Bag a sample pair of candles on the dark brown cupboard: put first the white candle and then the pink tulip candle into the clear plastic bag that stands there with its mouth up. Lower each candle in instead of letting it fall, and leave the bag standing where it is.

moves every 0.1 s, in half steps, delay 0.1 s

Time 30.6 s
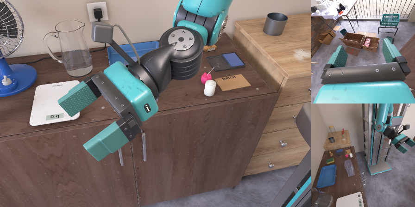C544 R469570310421529446444503583094e531491344

hold
R504502505502500499500
R509506514506498498500
R520514530513496497500
R531524547519496495495
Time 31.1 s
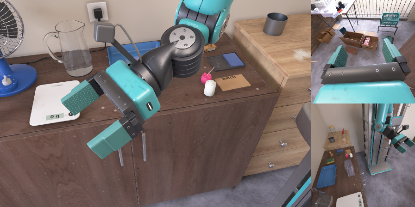C544 R470571312422532446444501583094e532491345

R543532565526494494500
R552538579532492492500
R557542588535490489500
R559544591536490491496
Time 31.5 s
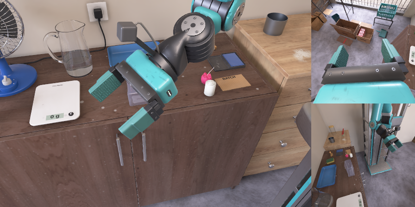C544 R480578326426545450440487579089e539489352

R558544592536490491500
R558544592538492490497
R558542590538492490500
R559542591538492490500
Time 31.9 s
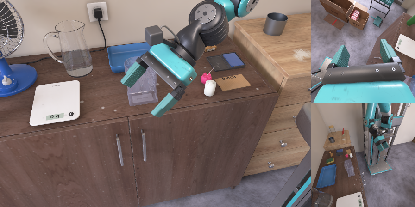C544 R492587345433562460433472569082e548488359

R560544596537490488500
R557542595537490488495
R557542595535490489500
R558542592532492489500
